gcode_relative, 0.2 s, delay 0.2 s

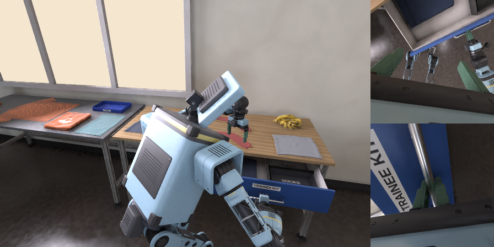R 477 -221 42, 71 59 -39, -30 -25 -92, 14. L 432 -26 403, -1 0 -100, 0 -100 0, 110. Base. Camera -440 -750 1031, 51 74 -44, 81 -58 -3

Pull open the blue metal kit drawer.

T1 G91 G1 X-14.4 Y-11.8 Z-0.5 A0.0 B0.0 C0.0 S0.4
